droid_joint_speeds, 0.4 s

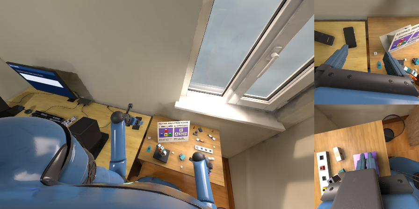R joints -7 -11 89 -35 -84 103, 346 -309 802, 1 -57 -82, -100 0 -1, 8. L joints 20 -5 128 16 -95 153, 467 291 1039, 51 -11 -85, -21 -98 -1, 94. Torso joints 788. Base. Camera 105 21 1711, 63 18 -76, 28 -96 0

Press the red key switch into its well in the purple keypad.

[0.13, 0.21, 0.00, 0.02, -0.08, -0.27, 0.84, 0.00, 0.00, -0.01, 0.00, 0.00, 0.00, 0.00, 0.000, 0.000, 0.000, 0.000]
